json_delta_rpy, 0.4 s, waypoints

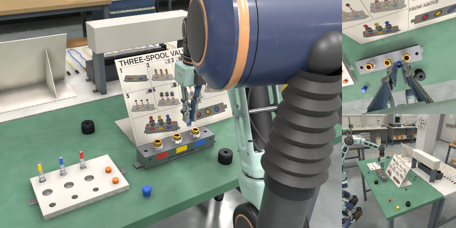R 519 -149 133, 1 1 -100, 0 -100 -1, 14. Base. Camera -265 410 695, 73 -46 -50, -52 -85 2

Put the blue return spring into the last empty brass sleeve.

{"arm": {"position": {"x": 3.2, "y": -27.9, "z": -11.2}, "rotation": {"roll": -0.3, "pitch": -0.2, "yaw": 0.0}, "grip": 0.00}, "base": {"forward": 0.2, "left": -0.1, "turn_left": 0.0}}
